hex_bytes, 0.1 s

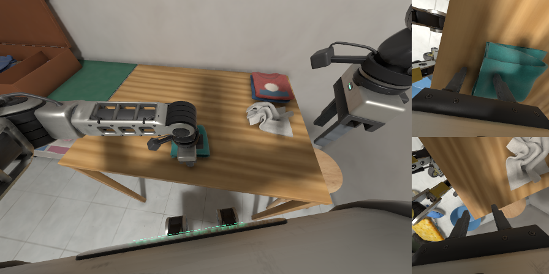R 259 244 189, 0 100 1, 40 -1 92, 50. L -54 424 224, -1 99 13, -6 -13 99, 61. Base. Head -8 55. Camera 443, 0 82 57, 100 0 0

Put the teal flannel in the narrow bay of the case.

8008008008008008008C98058008027F57FF80072B800800800800800
